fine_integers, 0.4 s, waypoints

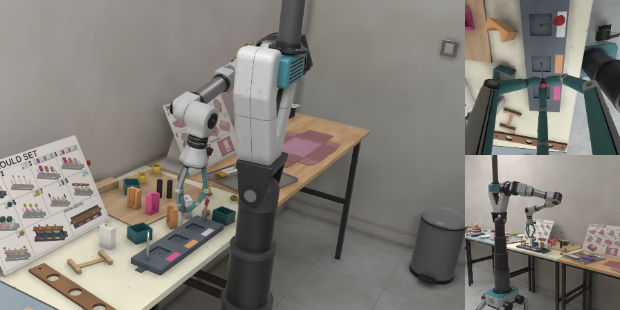R 280 -161 931, 10 8 -99, -79 61 -3, 6, tips 0 -9 198, 9 6 199, -8 5 199. Base. Camera -387 1265 1705, 32 -88 -35, -92 -38 9
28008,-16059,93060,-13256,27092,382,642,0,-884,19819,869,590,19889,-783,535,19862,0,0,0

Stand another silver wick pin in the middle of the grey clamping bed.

26876,-15823,92966,-13294,27168,429,0,0,31,19509,-822,-248,19178,806,-394,19158,25,-78,1
